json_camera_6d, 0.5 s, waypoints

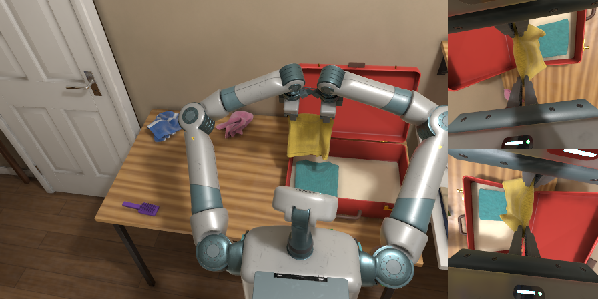R 373 -115 1384, 19 37 91, 15 -93 34, 7. L 257 -126 1413, 18 37 91, -16 92 -35, 7. Base. Camera 2050, -11 -69 -72
{"right": {"position": [0.373, -0.115, 1.384], "rotation": [-0.970, -0.070, 0.235, 0.150, -0.927, 0.344], "gripper": 0.007}, "left": {"position": [0.257, -0.126, 1.413], "rotation": [0.971, 0.080, -0.226, -0.157, 0.924, -0.348], "gripper": 0.007}, "base": [0.000, 0.000, 0.000]}

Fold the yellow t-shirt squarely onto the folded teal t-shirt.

{"right": {"position": [0.374, -0.115, 1.384], "rotation": [-0.970, -0.070, 0.234, 0.150, -0.928, 0.342], "gripper": 0.005}, "left": {"position": [0.257, -0.126, 1.413], "rotation": [0.971, 0.081, -0.225, -0.157, 0.925, -0.347], "gripper": 0.005}, "base": [0.000, 0.000, 0.000]}
